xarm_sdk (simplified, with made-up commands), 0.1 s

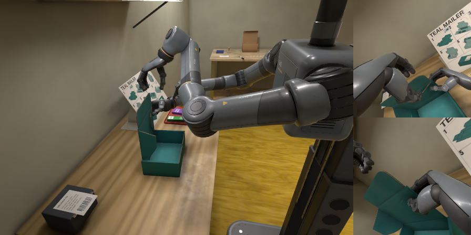R 633 -90 1069, -4 100 -7, 100 4 0, 0, tips 16 42 120, 25 58 123, 6 59 123, -14 60 121. L 608 -83 1208, 3 1 -100, -100 -8 -3, 49, tips 17 -14 124, 26 -79 125, 6 -81 125, -16 -81 121. Base. Camera 317 686 1506, 22 -85 -49, -97 -22 -4
right.set_servo_cartesian([632.5, -89.6, 1069.4, 179.1, -85.7, 93.1])
right.set_gripper_position(3)
right.move_thumb(16.2, 41.9, 120.4)
right.move_index(24.5, 58.2, 123.4)
right.move_middle(5.6, 59.2, 123.0)
right.move_ring(-13.7, 60.0, 120.6)
left.set_servo_cartesian([607.9, -83.3, 1207.7, -178.3, 0.5, -85.5])
left.set_gripper_position(436)
left.move_thumb(17.0, -14.4, 123.7)
left.move_index(26.5, -79.2, 124.7)
left.move_middle(5.6, -81.2, 124.5)
left.move_ring(-15.6, -80.7, 120.8)
base.move(0.0, 0.0, 0.0)

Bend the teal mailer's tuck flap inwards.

right.set_servo_cartesian([632.1, -89.3, 1069.1, 179.0, -85.6, 93.2])
right.set_gripper_position(0)
right.move_thumb(19.2, 65.9, 108.4)
right.move_index(22.6, 38.7, 114.1)
right.move_middle(5.6, 47.2, 116.0)
right.move_ring(-12.9, 55.0, 118.6)
left.set_servo_cartesian([616.6, -85.6, 1187.5, -177.9, 0.3, -85.8])
left.set_gripper_position(446)
left.move_thumb(16.5, -13.0, 123.7)
left.move_index(26.5, -80.7, 124.7)
left.move_middle(5.6, -80.5, 124.8)
left.move_ring(-15.9, -80.5, 120.7)
